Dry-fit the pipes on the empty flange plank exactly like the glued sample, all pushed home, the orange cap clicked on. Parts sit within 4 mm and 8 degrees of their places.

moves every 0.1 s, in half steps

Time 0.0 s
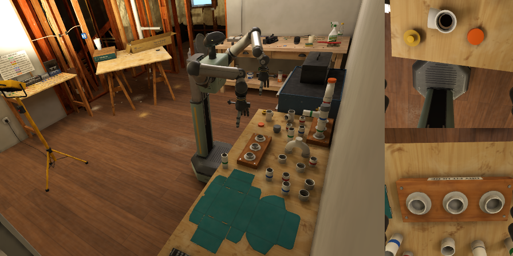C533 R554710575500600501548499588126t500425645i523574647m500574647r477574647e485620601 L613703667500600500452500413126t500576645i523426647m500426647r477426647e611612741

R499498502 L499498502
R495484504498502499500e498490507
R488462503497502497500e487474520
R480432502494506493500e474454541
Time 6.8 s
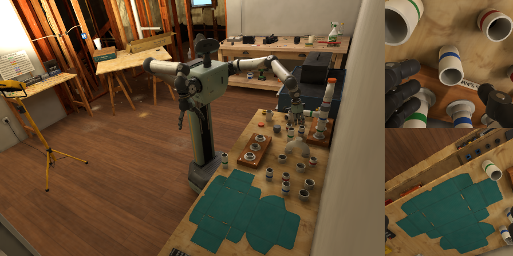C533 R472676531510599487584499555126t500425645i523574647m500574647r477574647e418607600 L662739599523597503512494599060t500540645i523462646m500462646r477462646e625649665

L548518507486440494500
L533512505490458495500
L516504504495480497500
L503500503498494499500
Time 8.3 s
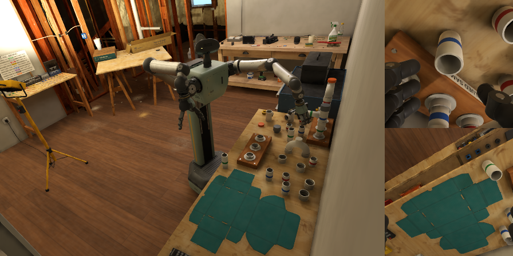C533 R472676531510599487584499555126t500425645i523574647m500574647r477574647e418607600 L668741600526597503486501599060t500540645i523462646m500462646r477462646e626653664

L504530505
L506550507
L507562504500500500500
L503562503t500499500
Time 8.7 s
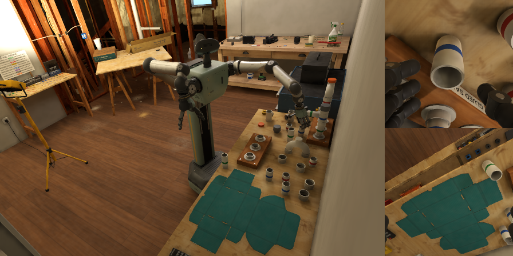C533 R472676531510599487584499555126t500425645i523574647m500574647r477574647e418607600 L669751600525597504486500599060t500540645i523462646m500462646r477462646e626659663

L501554502t500495499i500502500m500502500r500502500
L499536504t500499500i500501500m500501500r500501500
L499514504t500496500i500505500m500505500r500505500
Lt500494500i500508500m500508500r500508500
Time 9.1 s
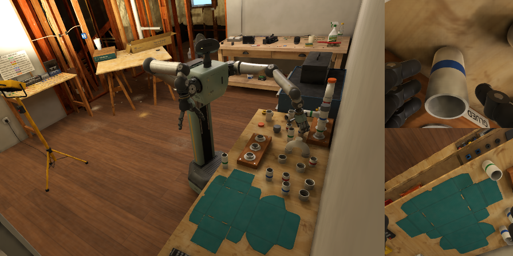C533 R472676531510599487584499555126t500425645i523574647m500574647r477574647e418607600 L669759600526597504486500599056t500537645i523463646m500463646r477463646e626664662

Lt500490500i500510500m500510500r500510500
Lt500488500i500512500m500512500r500512500
Lt500488500i500512500m500512500r500512500
Li500507500m500507500r500507500
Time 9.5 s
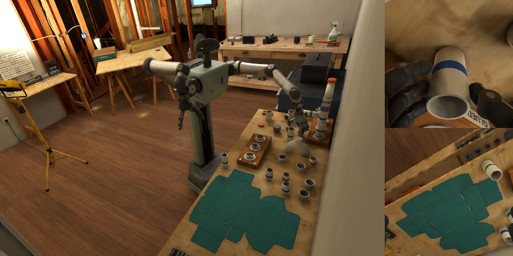C533 R472676531510599487584499555126t500425645i523574647m500574647r477574647e418607600 L669759600526597503486500599038t500528645i523476646m500473647r477476646e626664662

Lt500492497i500501499m500504498r500501499
Lt500483494i500503498m500510497r500503498
Lt500477490i500507497m500515495r500507497
Lt500480492m500517495
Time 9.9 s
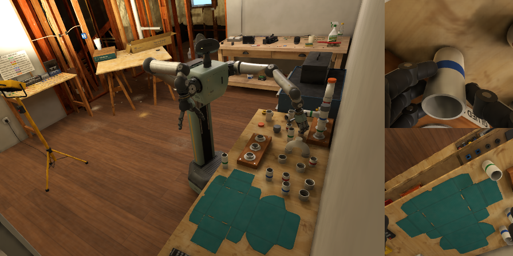C533 R472676531510599487584499555126t500425645i523574647m500574647r477574647e418607600 L669759600526597503486500599036t500523644i523480645m500470647r477479645e626664662

Lt500479492i500509498m500523494r500511497
Lm500524493
hold
Li500507498r500508498
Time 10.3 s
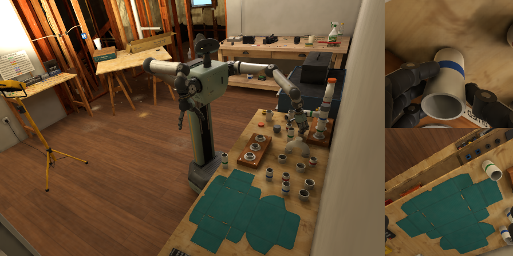C533 R472676531510599487584499555126t500425645i523574647m500574647r477574647e418607600 L669759600526597503486500599035t500523644i523482645m500471647r477481645e626664662

L501486502
L501464502500502500500
L499432504500504500500e500456506
L499400504500506500500e499440513
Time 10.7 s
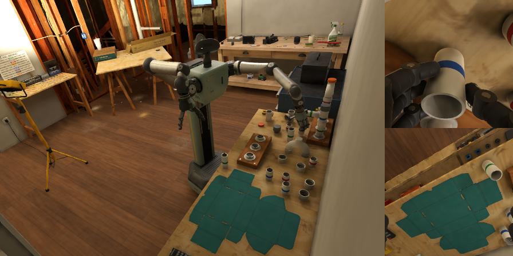C533 R472676530510599487584499555126t500425645i523574647m500574647r477574647e418607600 L669752600526597503487500599035t500523644i523482645m500471647r477481645e626659664

L495382504500506500500e493432512
L487374499498508501500e487426506
L464386491499512502500e478422504
L429412479499518502500e471426500
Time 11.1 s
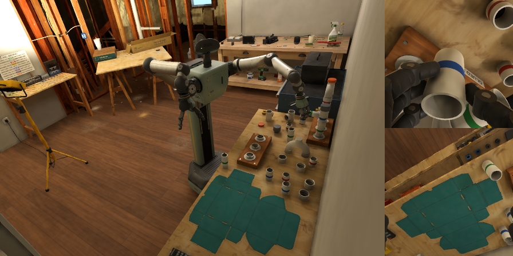C533 R472676531510599487584499555126t500425645i523574647m500574647r477574647e418607600 L667729600526597501492501600035t500523644i523482645m500471647r477481645e625643667

L402452470500524500500e474448495
L388490465500526500500e480476487
L384518465499524502500e481496478
L383530463499522502500
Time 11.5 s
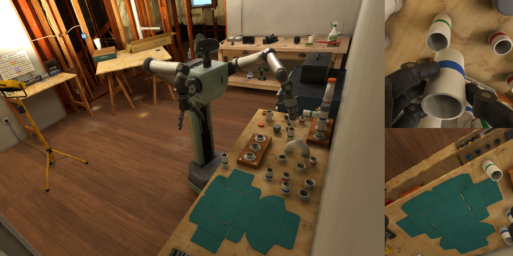C533 R472676531510599487584498555126t500425645i523574647m500574647r477574647e418607600 L646722592525597496510502600035t500523644i523482645m500471647r477481645e620635666

L384530465499522502500
L381530463499522502500
L383528463499522502500e465512456
L384530465499522502500e460512453
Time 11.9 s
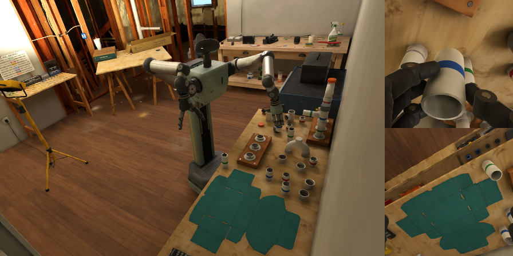C533 R472676531510599487584499555126t500425645i523574647m500574647r477574647e419607600 L617729582522597491528503596035t500523644i523482645m500471647r477481645e614637657

L384530465499522502500e457518452
L386530464497522503500e453520451
L386530464497522503500e446520451
L389528467498522501500e441520452
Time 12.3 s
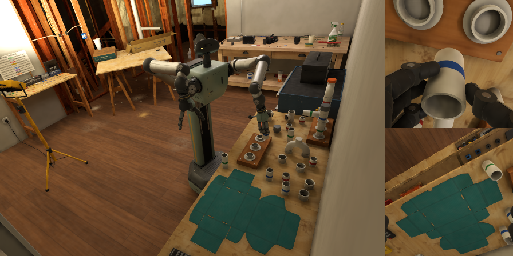C533 R472676531510599487584499555126t500425645i523574647m500574647r477574647e418607600 L592736573519597486543504590035t500523644i523482645m500471647r477481645e604641647

L404522471498518501500e447518461
L429516479499514502500
L461508488499508502500
L485504498
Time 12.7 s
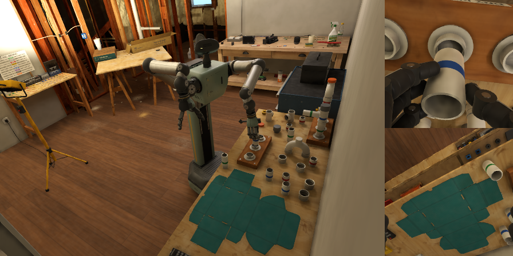C533 R472676531510599487584498555126t500425645i523574647m500574647r477574647e419607600 L576740567517597484553505585035t500523644i523482645m500471647r477481645e595644641

L499498502
hold
hold
hold
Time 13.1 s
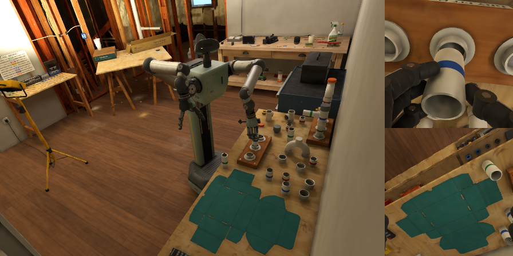C533 R472676531510599487584499555126t500425645i523574647m500574647r477574647e419607600 L576741567516597484553505585035t500523644i523482645m500471647r477481645e595644641

hold
L503502503
L504508505
L504510505
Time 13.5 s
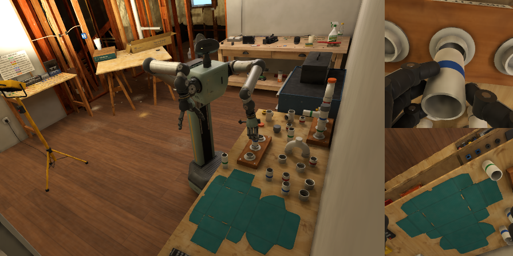C533 R472676531510599487584498555126t500425645i523574647m500574647r477574647e418607600 L576741567516597484553505585035t500523644i523482645m500471647r477481645e596645641

L502510506
L502510506
L501510504
L501508504
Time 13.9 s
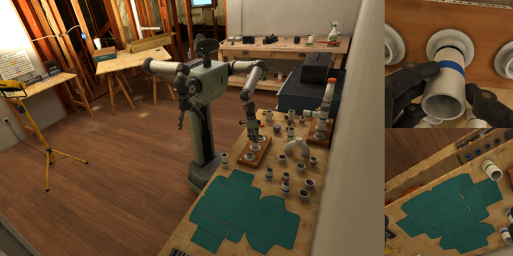C533 R472676531510599487584499555126t500425645i523574647m500574647r477574647e419607600 L577744568516597484553505585035t500523644i523482645m500471647r477481645e596646640

L499508502
L501508502t500480493m500524493
L501510502
L501510504
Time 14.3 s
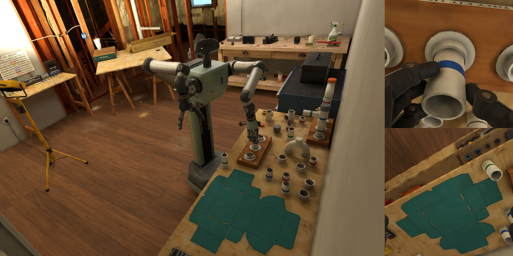C533 R472676531510599487584499555126t500425645i523574647m500574647r477574647e418607600 L577746568516597484553505585035t500524644i523482645m500471647r477481645e596648640

L499510504
L501510502
L501508502
L501504502
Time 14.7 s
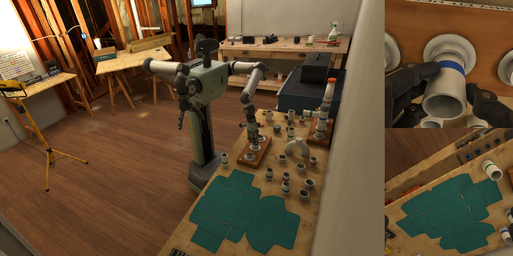C533 R472676531510599487584499555126t500425645i523574647m500574647r477574647e418607600 L577749568516597484553505585035t500524644i523482645m500471647r477482645e596649639

hold
L501500504
hold
Lt500484495i500505498m500518495r500505499
Lt500495499i500502500m500506499r500502500
Lt500501500i500499500m500499500r500499500
hold
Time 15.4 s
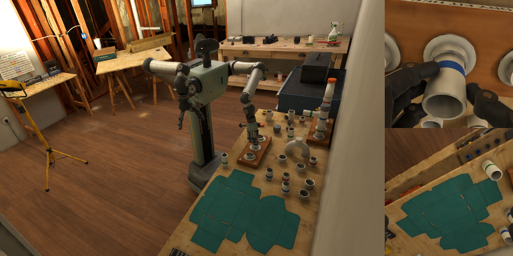C533 R472676531510599487584499555126t500425645i523574647m500574647r477574647e419607600 L577749568516597484553505585038t500525644i523481645m500470647r477480646e596649639

Lt500501500i500499500m500499500r500499500
Li500499500r500499500
Lt500503500i500497500m500498500r500497500
Lt500507500i500490500m500494499r500490500
Lt500508500i500486500r500488500
